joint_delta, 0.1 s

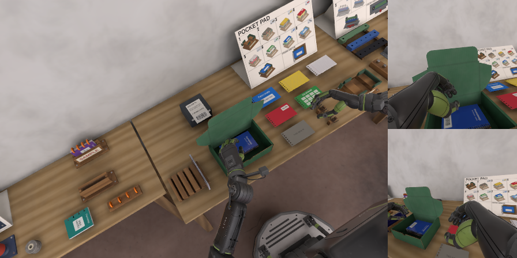R joints 2 78 -8 124 87 -23 39, 447 -223 202, 18 74 -65, 97 0 26, 25, tips 15 27 125, 21 67 125, 4 67 125, -12 68 122, -28 69 109. L joints 24 40 -38 124 10 -48 73, 511 90 144, 44 -56 -71, -88 -11 -45, 14, tips 16 -32 124, 21 -61 125, 4 -61 125, -13 -62 121, -27 -63 109. Torso joints 420. Base. Camera 187 324 1070, 46 -12 -88, -49 -86 -15

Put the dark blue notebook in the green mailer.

Rt500500500i500500500m500500501r500500500l500500500 L474489567555485366575499t499500500i500500500m500500500r500500500l500499500 B500500500
